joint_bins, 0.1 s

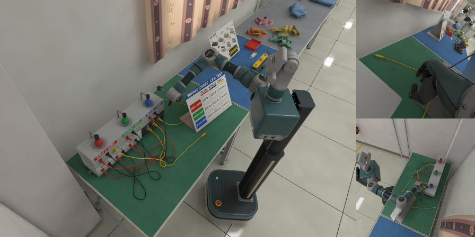R joints 94 43 -121 91 -111 94 -14, 549 -317 116, 19 -9 -98, -35 -94 1, 11, tips 17 29 106, 17 65 108, 6 43 73, -10 40 63, -22 39 57. Torso joints 744. Base. Camera 499 803 1249, 0 -65 -76, -100 -5 5

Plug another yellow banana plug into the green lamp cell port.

130 133 127 120 123 118 106 30 128 128 128 128 128 128 128 128 128 128 128 128 128 128 128 128 128 128 128
